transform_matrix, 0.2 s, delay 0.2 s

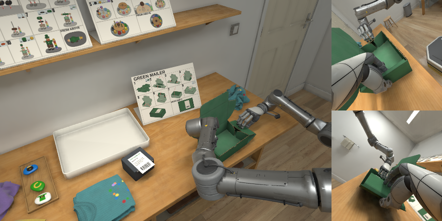R 608 -171 882, 13 70 -71, 13 69 71, 42, tips 13 19 135, 25 77 136, 7 77 135, -12 77 131. L 642 97 857, 1 7 -100, 9 99 7, 4, tips 17 -40 133, 24 -59 133, 6 -60 132, -11 -61 130. Base. Camera 174 795 1780, 59 -52 -62, -67 -74 -2
right matrix: -0.984 0.126 0.126 0.608 0.178 0.694 0.697 -0.171 0.001 0.709 -0.706 0.882; gripper: 0.042; thumb: 0.013 0.019 0.135; index: 0.025 0.077 0.136; middle: 0.007 0.077 0.135; ring: -0.012 0.077 0.131
left matrix: -0.996 0.089 0.010 0.642 0.090 0.993 0.073 0.097 -0.004 0.073 -0.997 0.857; gripper: 0.004; thumb: 0.017 -0.040 0.133; index: 0.024 -0.059 0.133; middle: 0.006 -0.060 0.132; ring: -0.011 -0.061 0.130
base: 0.000 0.000 0.000

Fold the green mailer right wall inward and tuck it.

right matrix: -0.984 0.107 0.143 0.608 0.179 0.592 0.786 -0.173 -0.001 0.799 -0.601 0.882; gripper: 0.020; thumb: 0.014 0.035 0.132; index: 0.025 0.069 0.134; middle: 0.007 0.073 0.134; ring: -0.012 0.071 0.131
left matrix: -0.996 0.091 0.007 0.641 0.091 0.993 0.072 0.096 0.000 0.073 -0.997 0.849; gripper: 0.001; thumb: 0.020 -0.067 0.121; index: 0.023 -0.048 0.129; middle: 0.006 -0.057 0.131; ring: -0.011 -0.060 0.129
